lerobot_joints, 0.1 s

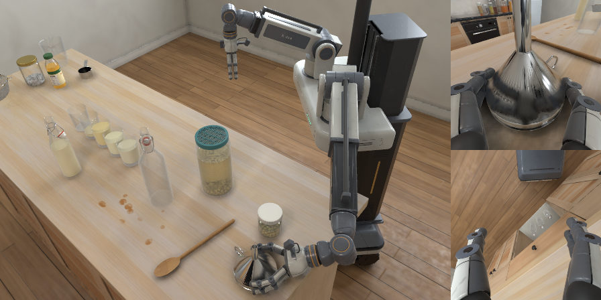R joints 0 113 5 0 -113 -90, 441 -169 1056, 0 0 -100, 0 100 0, 126, tips 0 -75 146, 12 74 147, -12 74 147. L joints 76 79 217 74 -77 -12, 434 764 936, 95 -6 -31, -9 -99 -8, 112, tips 0 67 146, 12 -57 147, -12 -67 147. Torso joints 623. Camera 481 1356 1899, 1 -75 -66, -100 4 -7
{"right_j1.pos": 0.0, "right_j2.pos": 113.3, "right_j3.pos": 5.1, "right_j4.pos": 0.0, "right_j5.pos": -113.3, "right_j6.pos": -90.0, "right_grip.pos": 100, "right_thumb_x.pos": 0.0, "right_thumb_y.pos": -74.9, "right_thumb_z.pos": 145.6, "right_index_x.pos": 11.5, "right_index_y.pos": 73.6, "right_index_z.pos": 146.7, "right_middle_x.pos": -11.5, "right_middle_y.pos": 73.6, "right_middle_z.pos": 146.7, "left_j1.pos": 76.0, "left_j2.pos": 79.2, "left_j3.pos": 217.1, "left_j4.pos": 73.5, "left_j5.pos": -76.8, "left_j6.pos": -11.9, "left_grip.pos": 89, "left_thumb_x.pos": 0.0, "left_thumb_y.pos": 67.1, "left_thumb_z.pos": 145.8, "left_index_x.pos": 11.5, "left_index_y.pos": -57.5, "left_index_z.pos": 146.9, "left_middle_x.pos": -11.5, "left_middle_y.pos": -66.9, "left_middle_z.pos": 147.0, "t1.pos": 623.0}

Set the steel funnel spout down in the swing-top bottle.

{"right_j1.pos": 0.0, "right_j2.pos": 113.3, "right_j3.pos": 5.1, "right_j4.pos": 0.0, "right_j5.pos": -113.3, "right_j6.pos": -90.0, "right_grip.pos": 100, "right_thumb_x.pos": 0.0, "right_thumb_y.pos": -74.9, "right_thumb_z.pos": 145.6, "right_index_x.pos": 11.5, "right_index_y.pos": 73.6, "right_index_z.pos": 146.8, "right_middle_x.pos": -11.5, "right_middle_y.pos": 73.6, "right_middle_z.pos": 146.8, "left_j1.pos": 75.2, "left_j2.pos": 81.3, "left_j3.pos": 210.3, "left_j4.pos": 72.6, "left_j5.pos": -75.4, "left_j6.pos": -11.6, "left_grip.pos": 77, "left_thumb_x.pos": 0.0, "left_thumb_y.pos": 56.2, "left_thumb_z.pos": 148.5, "left_index_x.pos": 11.5, "left_index_y.pos": -47.0, "left_index_z.pos": 147.9, "left_middle_x.pos": -11.5, "left_middle_y.pos": -56.6, "left_middle_z.pos": 149.1, "t1.pos": 623.0}
